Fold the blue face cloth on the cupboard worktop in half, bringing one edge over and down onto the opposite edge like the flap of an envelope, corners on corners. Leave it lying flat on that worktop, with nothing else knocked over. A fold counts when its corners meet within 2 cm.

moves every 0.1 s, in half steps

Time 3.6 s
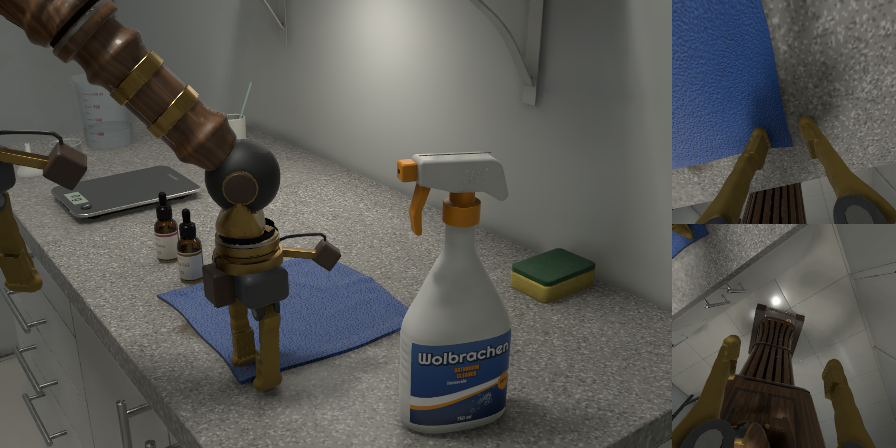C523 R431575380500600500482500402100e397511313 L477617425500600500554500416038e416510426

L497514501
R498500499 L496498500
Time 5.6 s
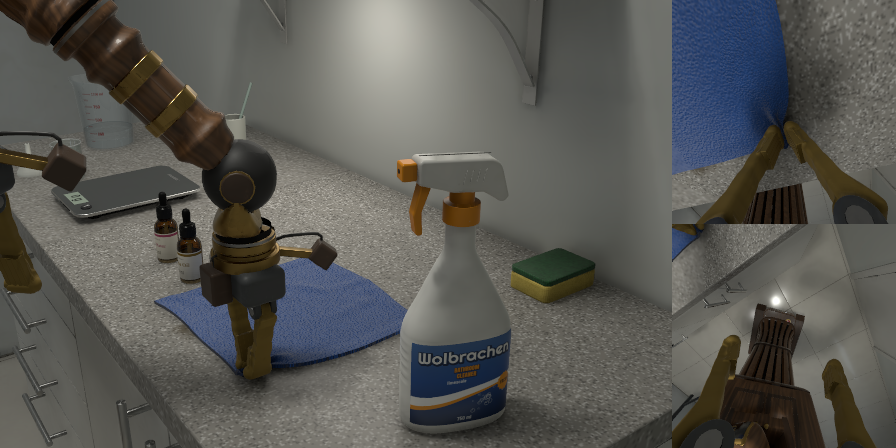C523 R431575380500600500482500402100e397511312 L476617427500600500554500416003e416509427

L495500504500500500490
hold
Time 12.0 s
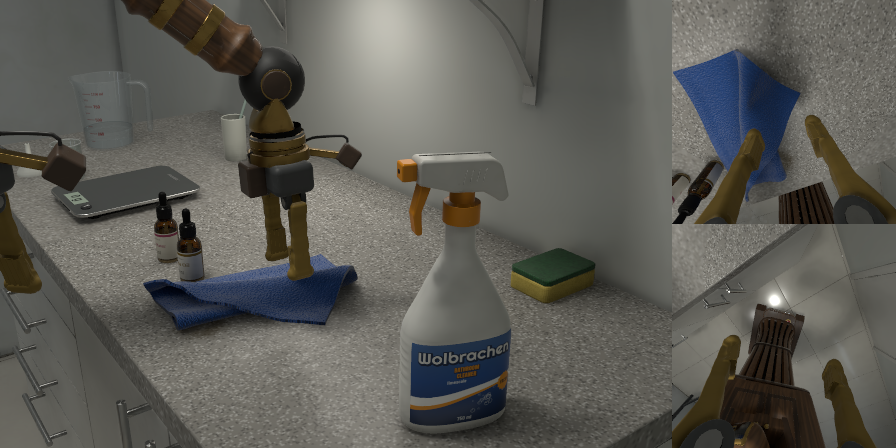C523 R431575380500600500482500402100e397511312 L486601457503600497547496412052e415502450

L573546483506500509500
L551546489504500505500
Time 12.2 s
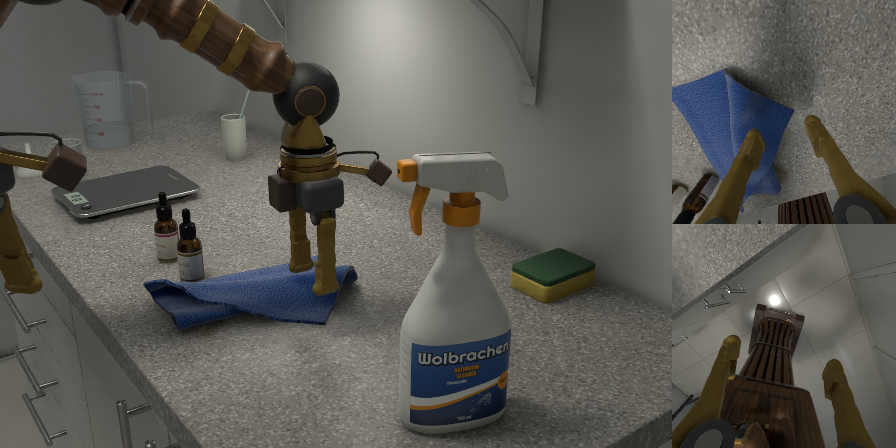C523 R431575380500600500482500402100e397511312 L492605456500600499546499411052e421510448

L532538494
L515522498
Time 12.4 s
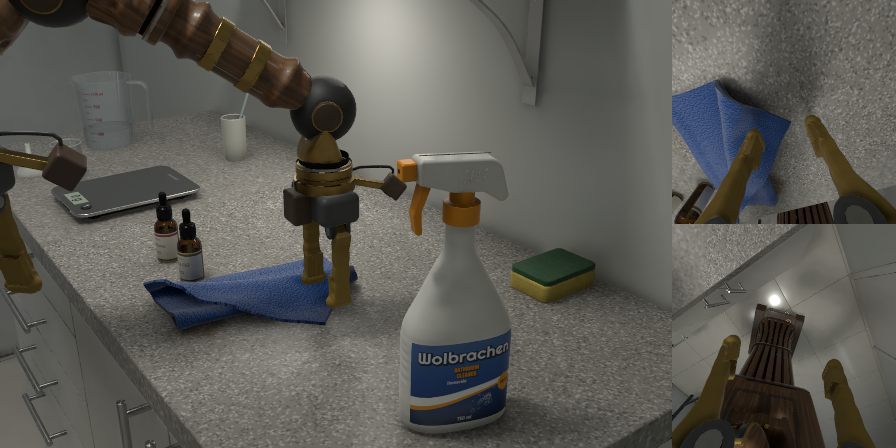C523 R431575380500600500482500402100e397511312 L495609455499600500547500412052e425515447

hold
hold
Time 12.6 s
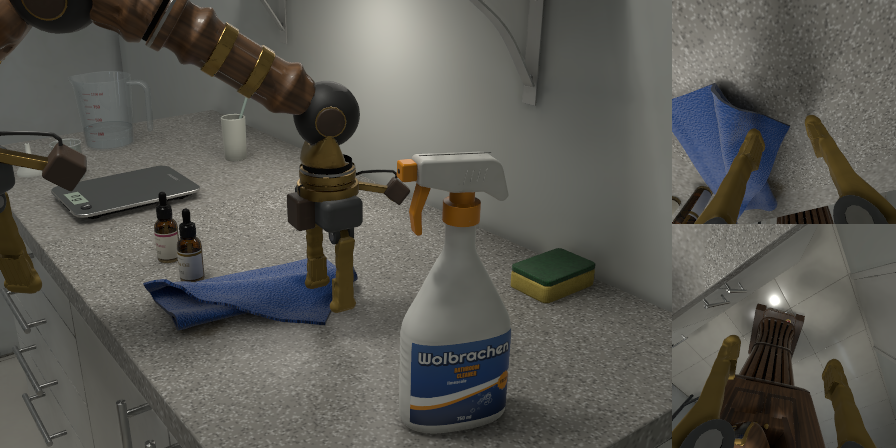C523 R431575380500600500482500402100e397511312 L496609455500600500547500412052e426517447

hold
L490508501500500500492
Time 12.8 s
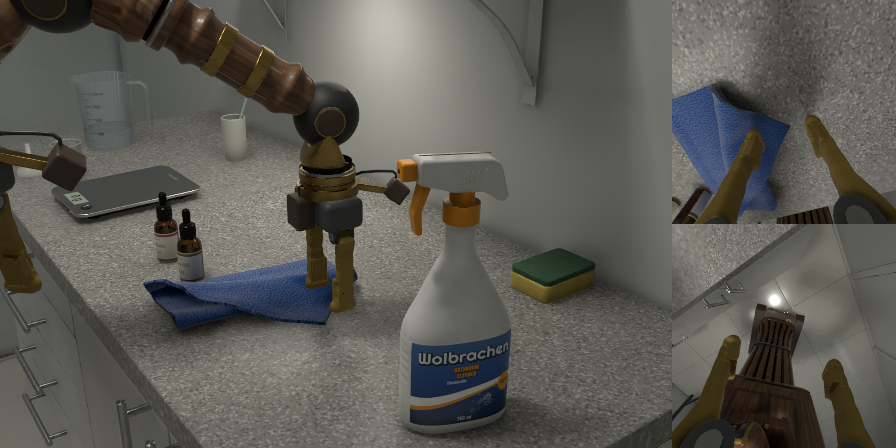C523 R431575380500600500482500402100e397511312 L496609455500600500547500412052e426517447

L486516501
L483528501
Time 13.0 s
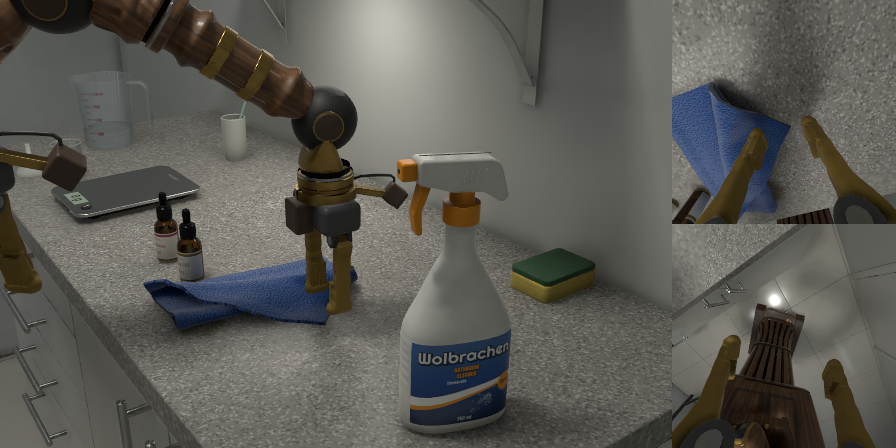C523 R431575380500600500482500402100e397511312 L495611455500600500547500412044e426517447

L484532500
L488530500
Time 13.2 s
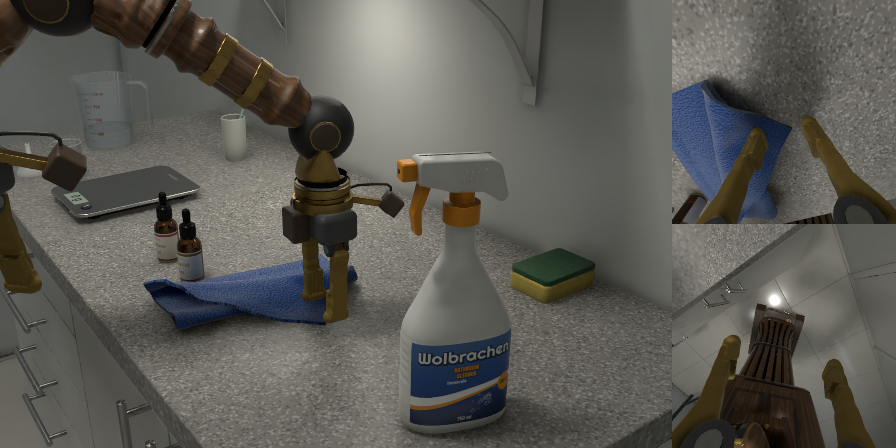C523 R431575380500600500482500402100e397511312 L494614455499600500547500412044e426517447

L492524502
L493516503
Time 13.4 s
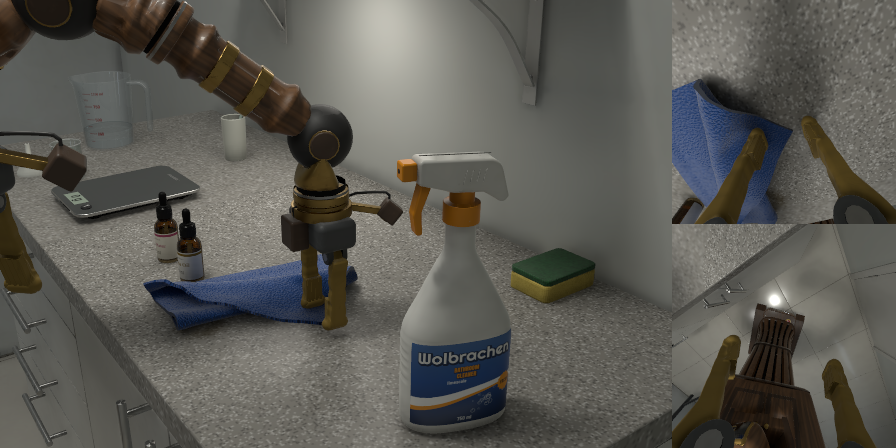C523 R431575380500600500482500402100e397511312 L494616455499600500547500412044e427518447

L491510506501500498489
L490504508
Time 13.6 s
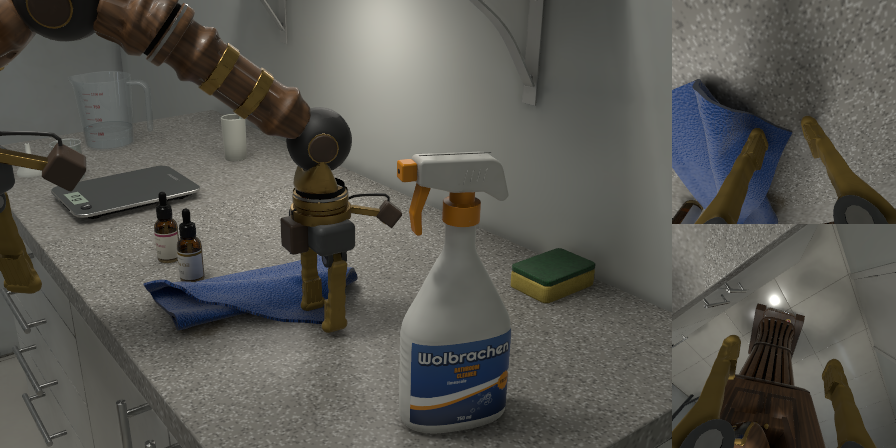C523 R431575380500600500482500402100e397511312 L494617456500600500547500412039e427519447

L489504510500500500478
L492502509
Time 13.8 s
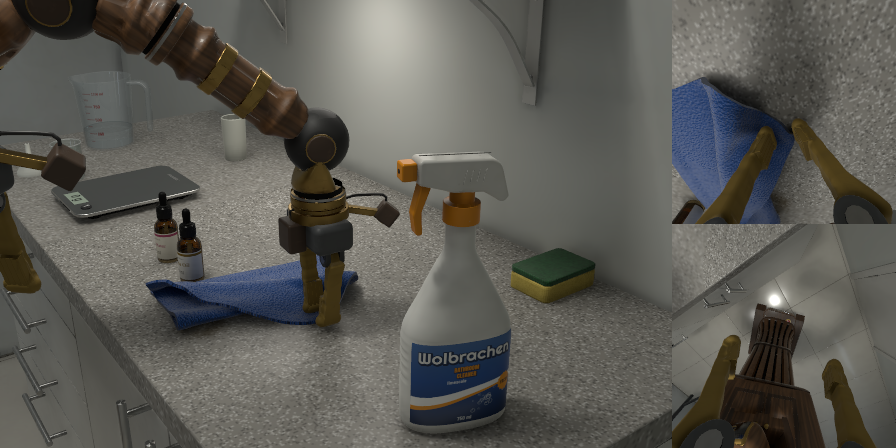C523 R431575380500600500482500402100e397511312 L493617456500600500547500412021e427518448

L492502509498500499490
L491502511
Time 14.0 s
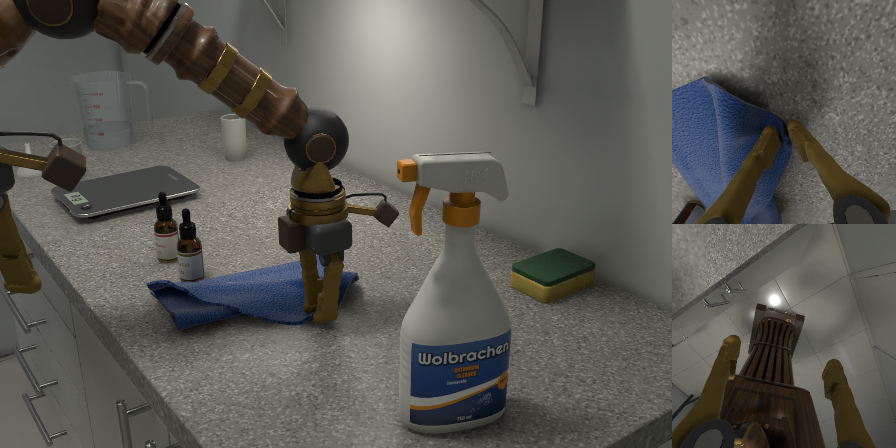C523 R431575380500600500482500402100e397511312 L493617457500600500547500412011e427518448

L491500511500500500494
L490500508500500500494
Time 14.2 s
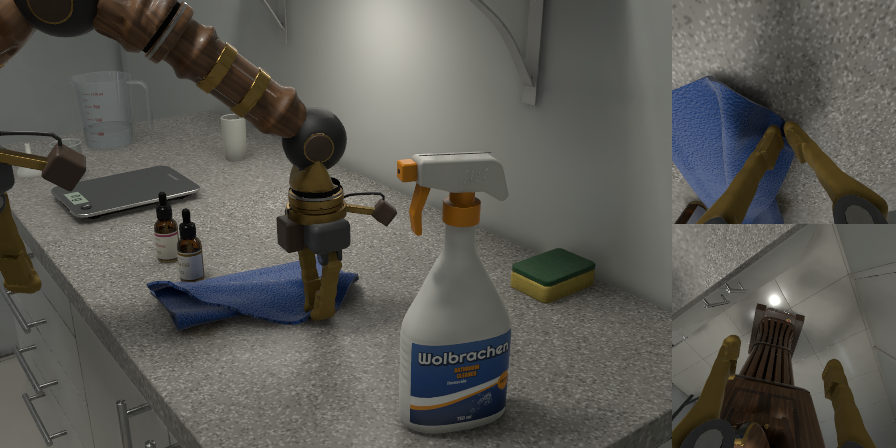C523 R431575380500600500482500402100e397511312 L493617458500600500547500411003e427518449

hold
L492498505
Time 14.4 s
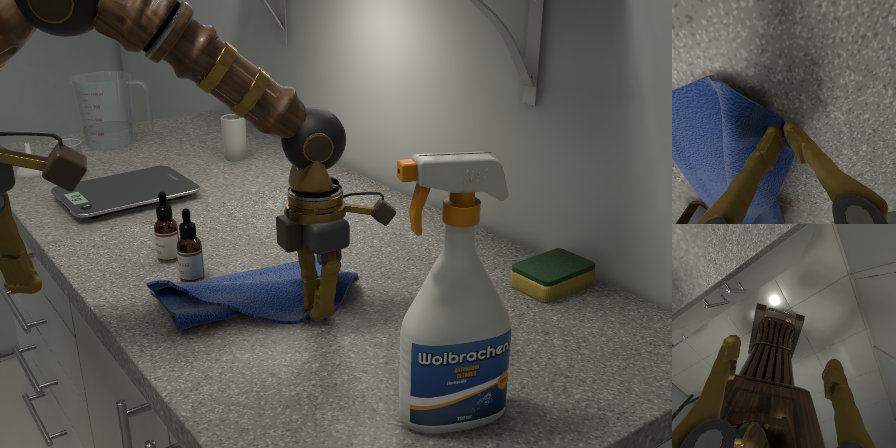C523 R431575380500600500482500402100e397511312 L492617458500600500547500411003e427518449

hold
hold
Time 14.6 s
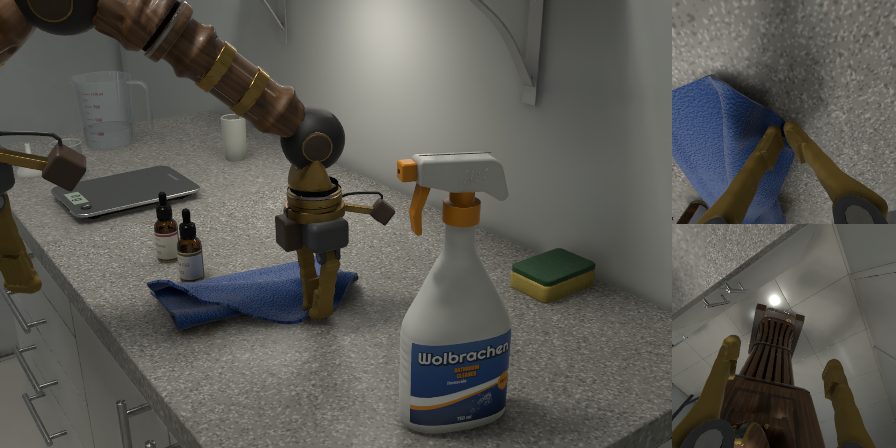C523 R431575380500600500482500402100e397511312 L492617458500600500547500411003e426518449

hold
hold
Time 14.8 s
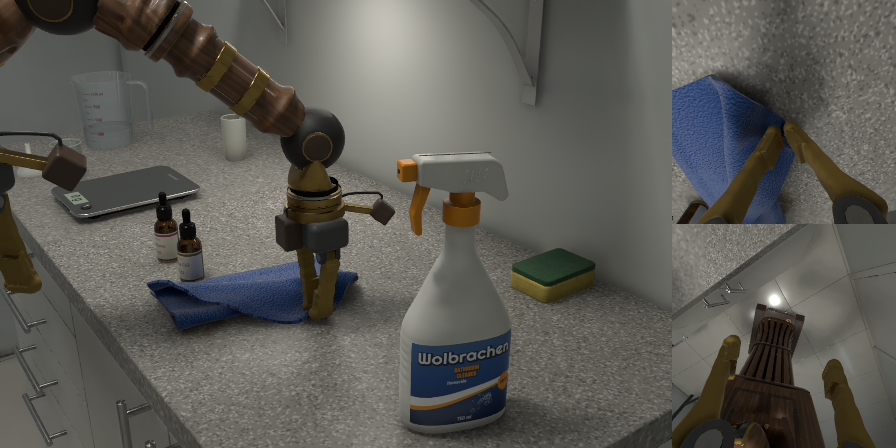C523 R431575380500600500482500402100e397511312 L492617458500600500547500411003e426517449

L496484507498504499500
L496470511495510497500
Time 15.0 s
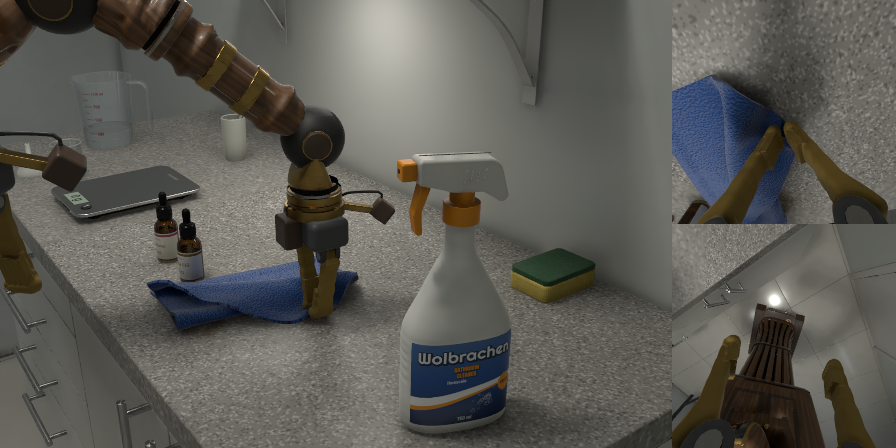C523 R431575380500600500482500402100e397511312 L492616459500600500546500411003e426517450

L494454517493516496500
L493446524489522496500
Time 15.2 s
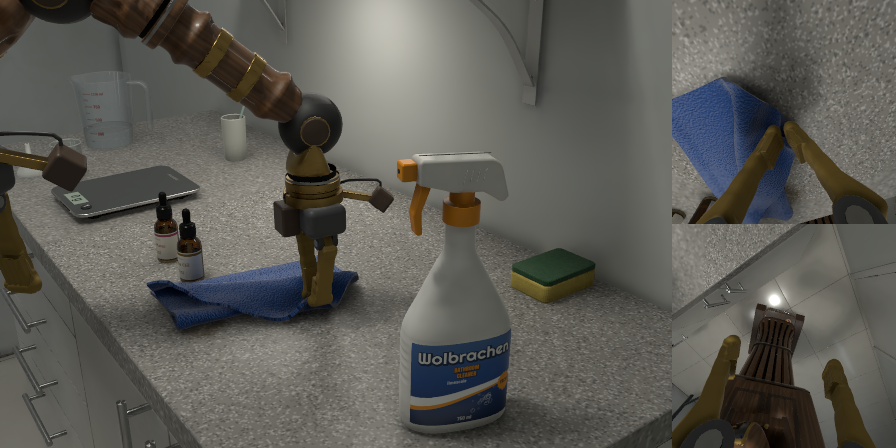C523 R431575380500600500482500402100e397511312 L492612460501600497541497409003e425515452

L492442533487528494500
L491444541484534495500
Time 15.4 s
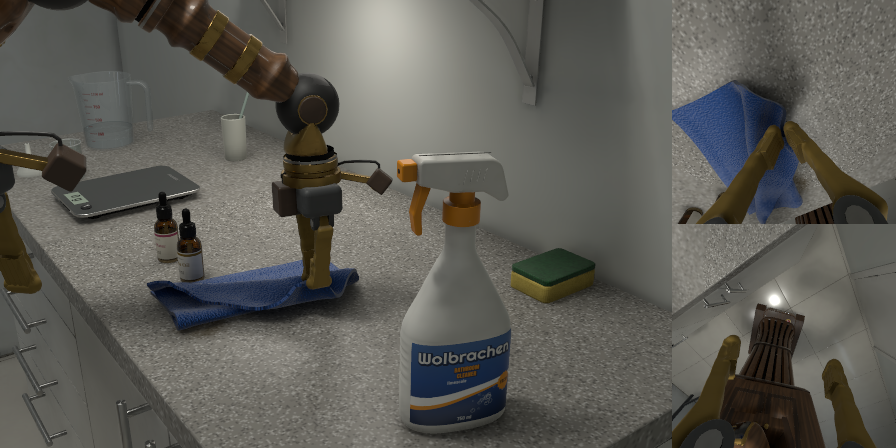C523 R431575380500600500482500402100e397511312 L492608463502600493534493406003e423512456

L489452549483538494500
L490460555481540496500
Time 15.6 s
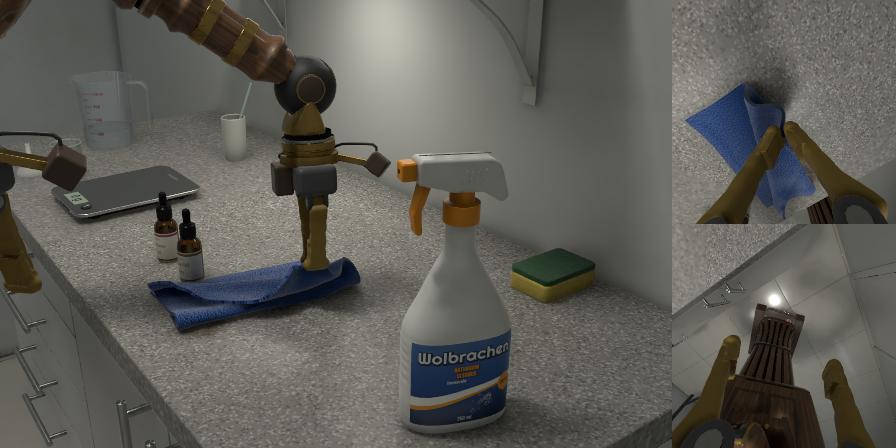C523 R431575380500600500482500402100e397511312 L491604467503599488523487403003e421510462

L491472558481542496500
L490482559482542499500
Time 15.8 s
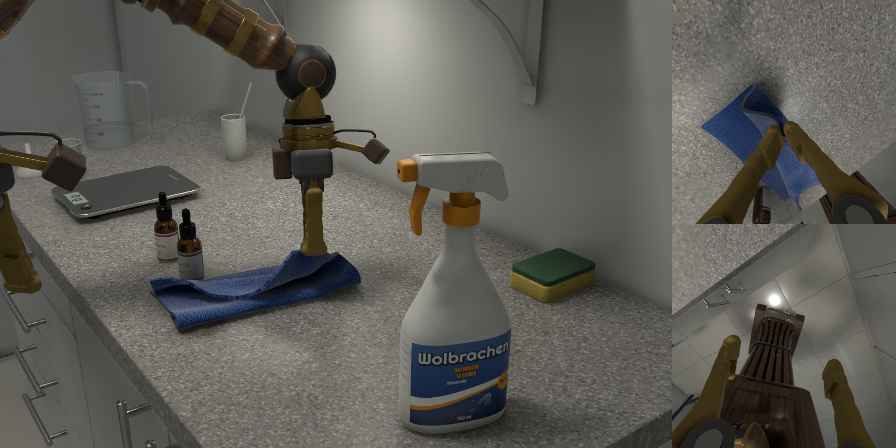C523 R431575380500600500482500402100e397511312 L491602472502598482511482402003e420510470

L490490559481540500500
L487496560481540500500
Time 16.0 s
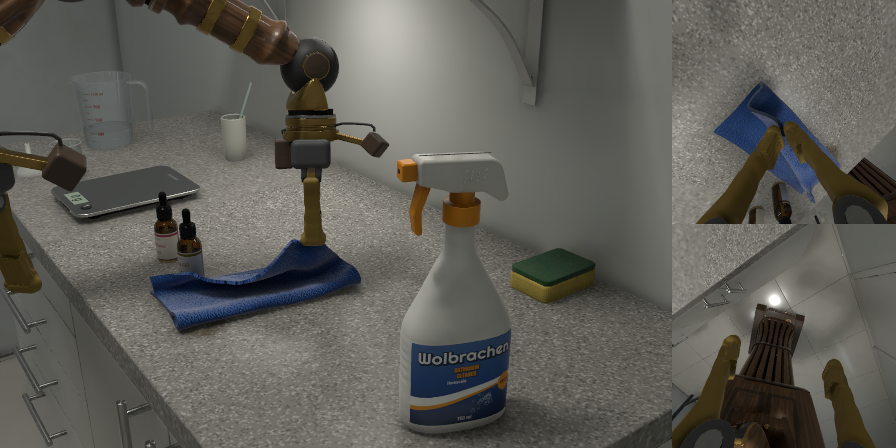C523 R431575380500600500482500402100e397511312 L490601476499597477500477403003e419513476

L485510563481540500500
L485524563481540500500
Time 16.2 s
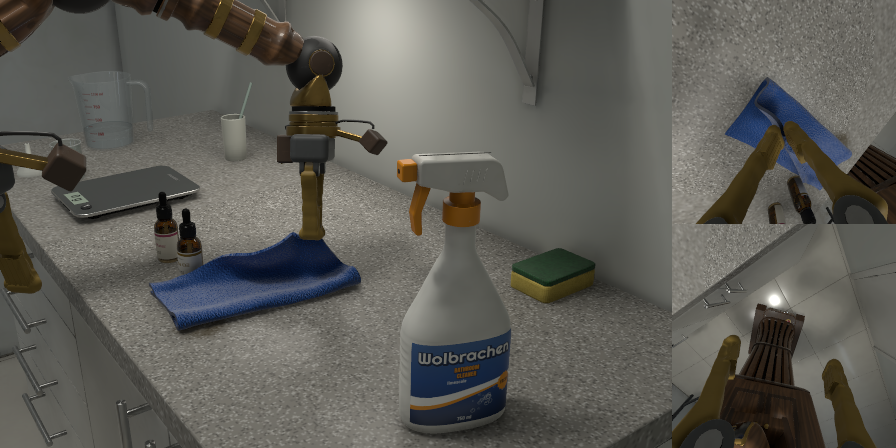C523 R431575380500600500482500402100e397511312 L490602481496596472488471405003e420516482

L485534559484534500500
L487538556487530499500
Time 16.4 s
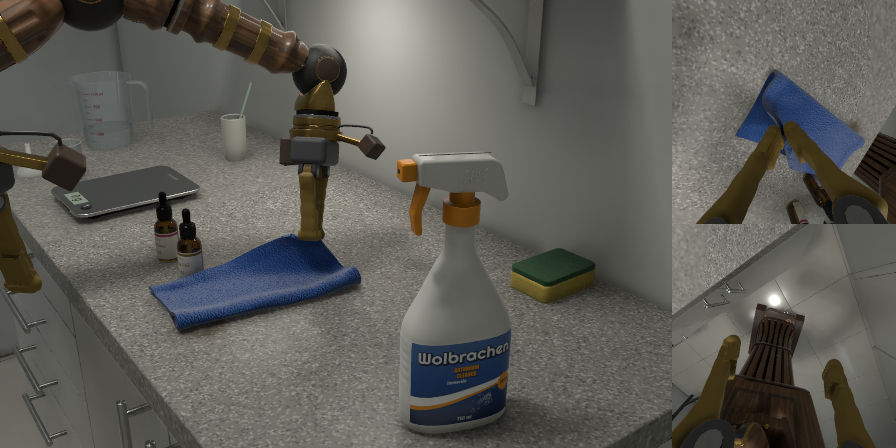C523 R431575380500600500482500402100e397511312 L489605487493594468479467408003e421522486

L487538548492522498500
L487538541495516497500
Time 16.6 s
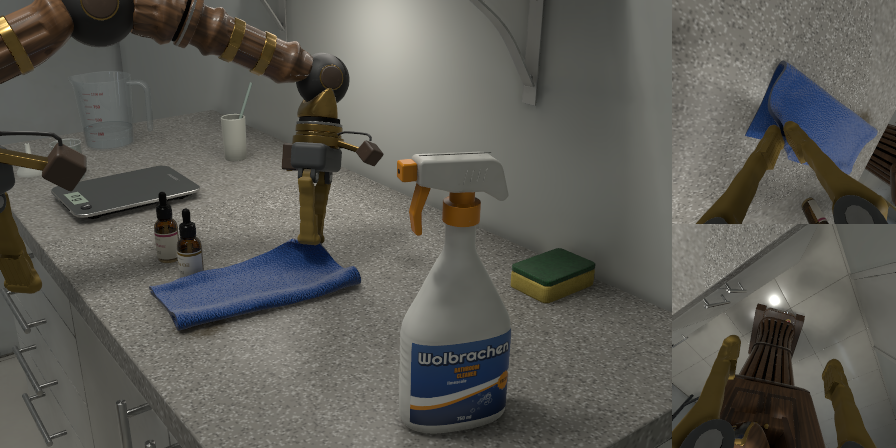C523 R431575380500600500482500402100e397511312 L489608491491594466473465411003e422527489

L489534530
L488528523499504497500
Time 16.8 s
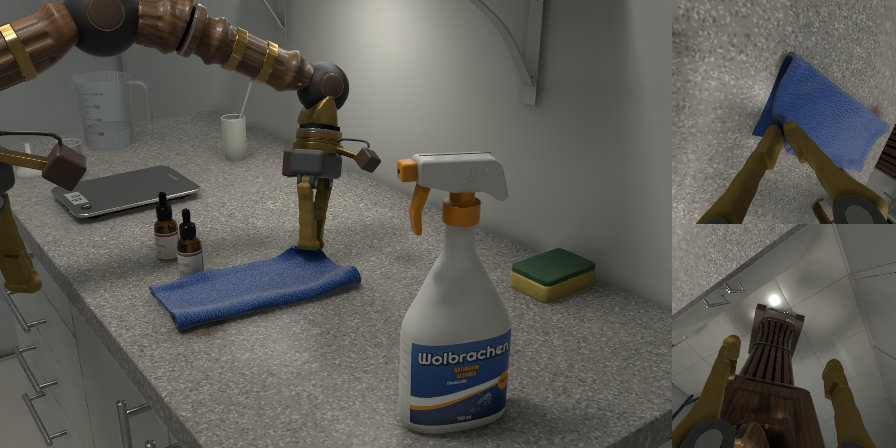C523 R431575380500600500482500402100e397511312 L488612493491593465470464412003e422531491

L492518514
L491510506501500498523
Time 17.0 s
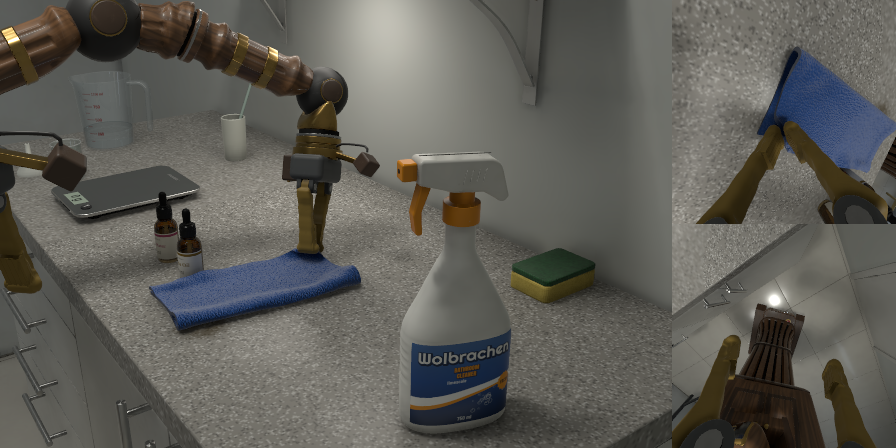C523 R431575380500600500482500402100e397511312 L488613495491593465470464412003e423532492

L493502500
L491494499
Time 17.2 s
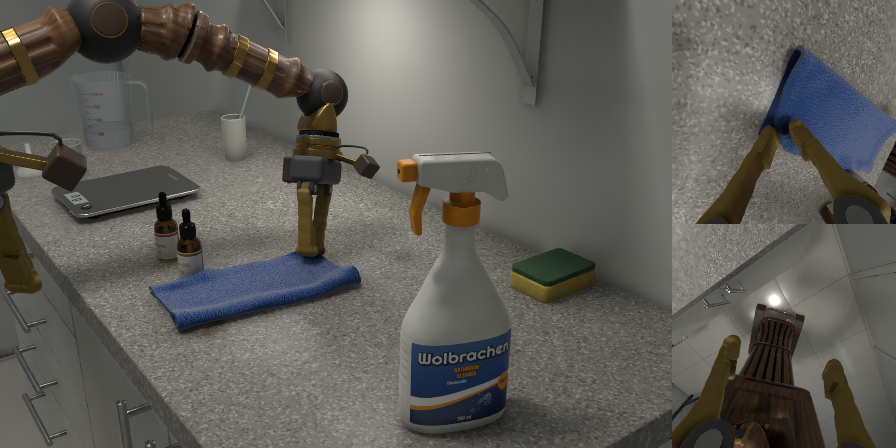C523 R431575380500600500482500402100e397511312 L488614495491593465470464412024e423533492

L492478502
L493464503503500499500
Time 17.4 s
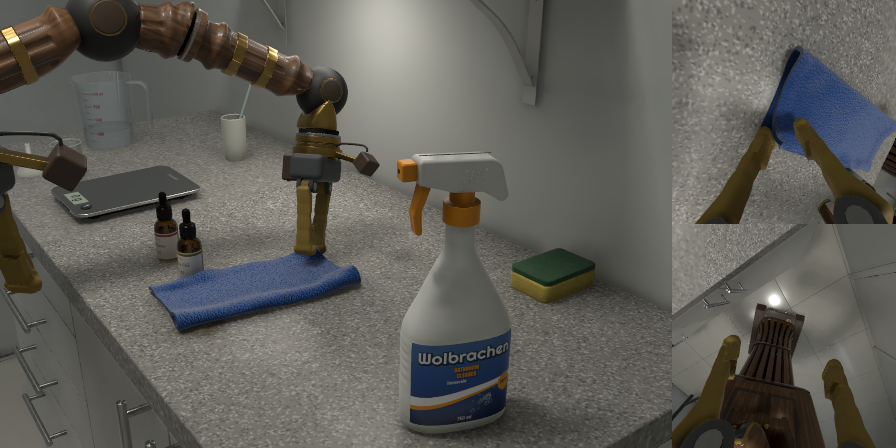C523 R431575380500600500482500402100e397511312 L488612495491593465470464412026e422532492

L501452494511500497500
L511450478521500496487
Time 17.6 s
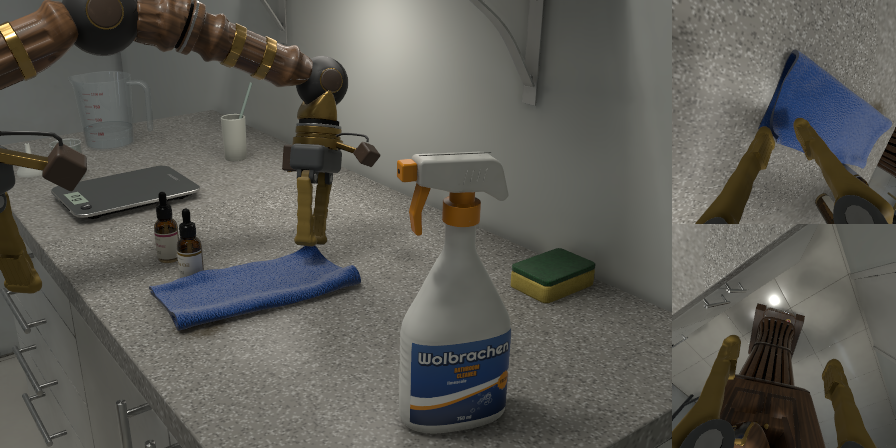C523 R431575380500600500482500402100e397511312 L489610495492594466469466411026e422530492

L525458452530500493500
L534472429536498491500
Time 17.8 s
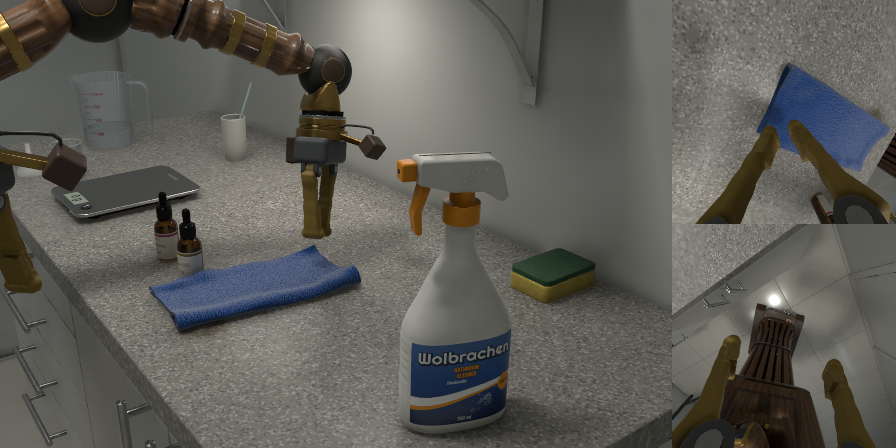C523 R431575380500600500482500402100e397511312 L492605491494597476469475408013e422526488

L541496420539498489500
L544516419538500491500
